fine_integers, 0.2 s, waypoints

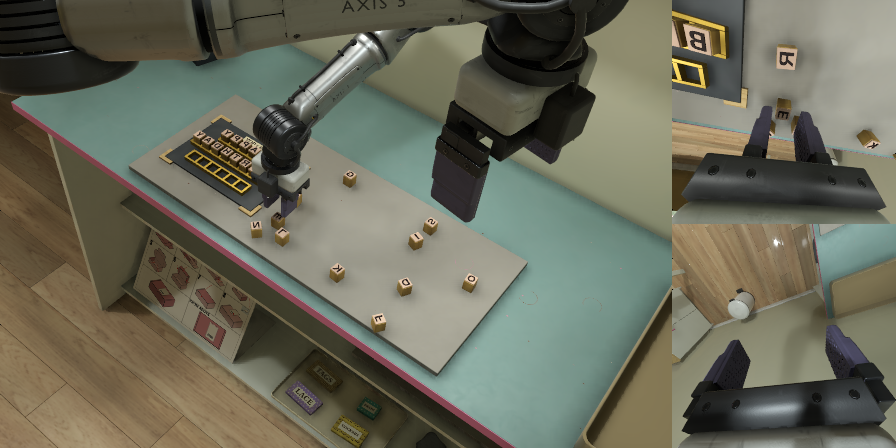R 607 6 689, 0 0 -100, 0 100 0, 94. L 68 225 73, 0 0 -100, 97 24 0, 30. Base. Camera 825 -394 1082, -47 48 -74, 67 74 6
60678,639,68857,-3,31413,-11,9400,6840,22496,7329,-19323,-24742,-13,3002,0,0,0

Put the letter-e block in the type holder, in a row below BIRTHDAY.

60654,672,68852,-3,31415,-2,9400,6839,22496,6829,-19386,-24708,-16,3002,6,0,0
